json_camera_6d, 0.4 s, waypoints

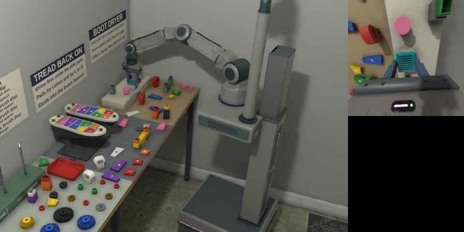R -257 -217 2401, -3 85 52, -94 -21 29, 49. Base. Camera 1174, 3 -85 -52
{"arm": {"position": [-0.257, -0.217, 2.401], "rotation": [-0.352, 0.479, -0.804, -0.935, -0.207, 0.286], "gripper": 0.049}, "base": [0.000, 0.000, 0.000]}

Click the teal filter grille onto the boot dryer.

{"arm": {"position": [-0.257, -0.201, 2.411], "rotation": [-0.352, 0.479, -0.804, -0.936, -0.204, 0.288], "gripper": 0.039}, "base": [0.000, 0.000, 0.000]}
